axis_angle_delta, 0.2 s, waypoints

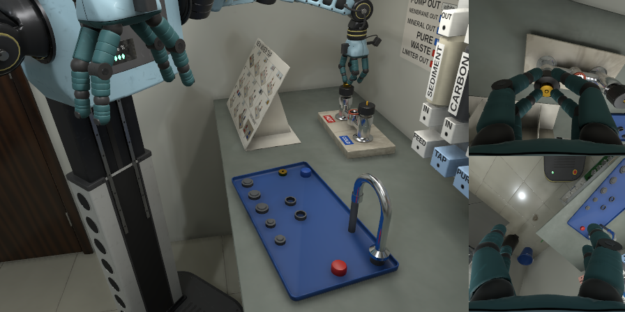R 366 -188 444, 0 0 -100, 0 100 0, 112, tips 19 -66 131, 19 66 131, -19 66 131, -19 -66 131. L 298 714 169, 0 0 -100, 81 -58 0, 11, tips 19 14 131, 19 -14 131, -19 -14 131, -19 13 131. Base. Camera 717 -435 586, -56 66 -51, 79 61 -7

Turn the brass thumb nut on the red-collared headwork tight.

right position: 0.0 0.1 0.0
left position: 0.6 -1.0 -0.4; rotation: 0.00 0.00 -1.00 36.0; gripper: 1.2; thumb: 0.0 0.1 0.0; index: 0.0 0.0 0.0; middle: 0.0 0.2 0.0; ring: 0.0 0.1 0.1
base: 0.0 0.0 0.0
